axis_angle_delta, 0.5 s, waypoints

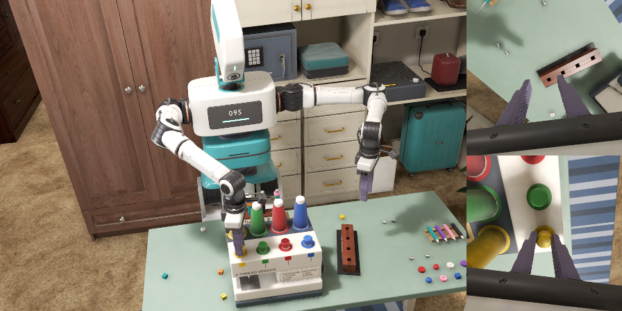R 578 -56 224, 0 0 -100, 96 -27 0, 28. L 400 428 232, 0 0 -100, 82 -58 0, 50. Base. Camera 1663 -105 1270, -84 5 -54, 11 99 -9

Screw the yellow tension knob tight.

right position: 0.0 -0.1 0.0; rotation: 0.00 0.00 1.00 38.7; gripper: 3.8
left position: 0.0 0.0 0.0; rotation: -0.20 -0.98 0.04 0.2
